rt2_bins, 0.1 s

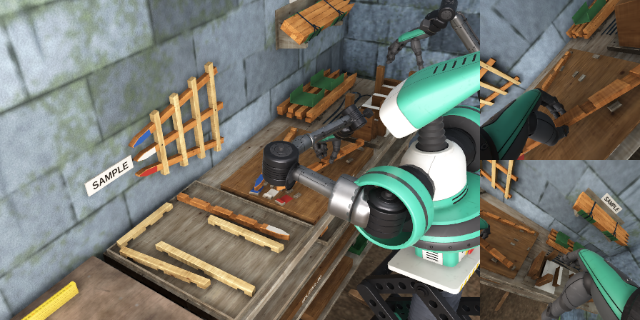R 358 -400 344, 0 0 -100, 100 0 0, 96, tips 15 -12 123, 21 106 124, 4 106 125, -13 107 122, -28 104 102. L 443 -96 85, -1 3 -100, -100 7 1, 17, tips 15 -30 125, 24 -61 126, 6 -62 125, -10 -42 56, -22 -42 51. Base. Camera -322 1020 959, 62 -57 -54, -71 -70 -6

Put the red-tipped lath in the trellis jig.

0 128 128 128 128 128 128 0 128 128 128 128 128 128 128 128 128 128 128 128 128 128 128 128 127 126 128 128 128 250 128 128 128 128 128 128 128 128 128 128 128 128 128 128 128 128 128 128
